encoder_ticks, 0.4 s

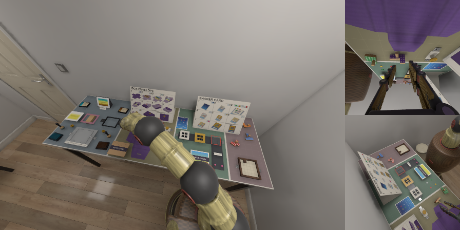R joints -57 46 24 66 -28 81 153, 447 401 91, 10 -69 -71, 99 14 1, 40. Torso joints 303. Base. Camera 51 214 927, 61 11 -79, 18 -98 1
1403,2576,2323,2797,1728,2968,3789,40,303,0,0,2048

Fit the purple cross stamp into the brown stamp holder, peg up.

1404,2584,2331,2798,1717,2961,3803,35,303,0,0,2048
